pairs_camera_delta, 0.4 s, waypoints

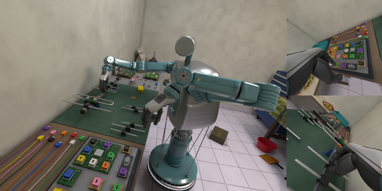R -300 -51 1121, -14 89 43, -21 39 -89, 12, tips 15 33 124, 24 59 125, 7 60 125. L 30 115 600, -14 89 44, 83 -14 54, 21, tips 15 -22 124, 15 -72 125, 7 -43 74. Base. Camera 1376, 14 -89 -44

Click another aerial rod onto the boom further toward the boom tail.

R: position x=-1 y=+5 z=+3 rotation rx=+0.0 ry=+0.1 rz=+0.1 grip=-12 thumb thumb_x=+1 thumb_y=+6 thumb_z=-2 index index_x=-1 index_y=-3 index_z=-1 middle middle_x=+0 middle_y=-3 middle_z=-1 | L: position x=+0 y=+0 z=+0 grip=-1 thumb thumb_x=+0 thumb_y=+0 thumb_z=+0 index index_x=+0 index_y=+0 index_z=+0 middle middle_x=+0 middle_y=+0 middle_z=-1 | base forward=+0 left=+0 turn_left=+0.0
